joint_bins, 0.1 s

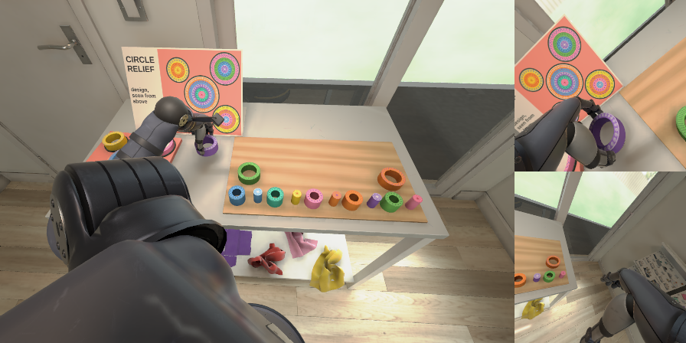R joints 91 35 -64 117 -115 105 -108, 499 -100 348, 0 0 -100, 100 0 0, 96, tips 15 -12 123, 21 106 124, 4 106 125, -13 107 122, -28 104 102. L joints -31 36 47 122 33 -80 28, 318 568 90, 0 0 -100, -74 -67 0, 67, tips 15 -7 125, 24 -89 126, 6 -89 125, -10 -43 56, -22 -42 51. Torso joints 706. Base. Head 49 52. Camera 100 57 610, 40 47 -79, 75 -66 0

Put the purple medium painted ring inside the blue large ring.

128 128 128 128 128 128 128 255 128 128 128 128 128 128 128 128 128 128 128 128 128 128 128 123 123 140 125 130 130 125 140 128 128 128 128 128 128 128 128 128 128 128 128 128 128 128 128 128 128 128 128 128
